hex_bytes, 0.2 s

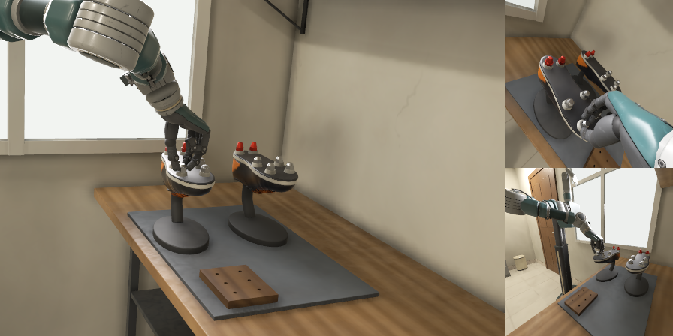R -116 329 1270, -1 100 0, 71 1 70, 14, tips 15 33 125, 24 61 126, 7 62 126, -10 40 66, -22 39 59. Base. Camera 533, 2 25 97, 100 -10 0

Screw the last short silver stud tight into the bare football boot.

8017F58067FC80DA93FFF80B8497E37FC7D37ED7F47DF7EC8018007DF80A80D7E5800800800
